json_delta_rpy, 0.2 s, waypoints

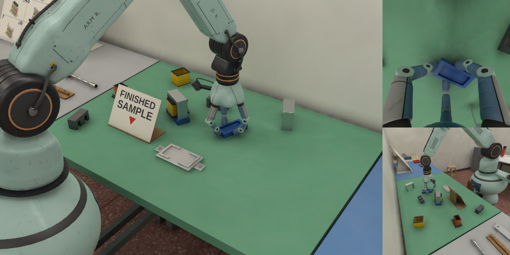R 494 -59 18, 0 1 -100, 98 -18 0, 41, tips 0 -28 145, 25 14 146, -26 14 146. Base. Camera -324 -771 757, 57 60 -56, 71 -70 -2

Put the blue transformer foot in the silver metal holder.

{"arm": {"position": {"x": -20.0, "y": -1.2, "z": 18.3}, "rotation": {"roll": 0.0, "pitch": 0.0, "yaw": 4.4}, "grip": 0.18, "thumb": {"thumb_x": 0.0, "thumb_y": 9.4, "thumb_z": -3.4}, "index": {"index_x": -14.0, "index_y": -6.9, "index_z": -5.7}, "middle": {"middle_x": 14.0, "middle_y": -6.9, "middle_z": -5.7}}, "base": {"forward": 0.0, "left": -0.2, "turn_left": 0.0}}
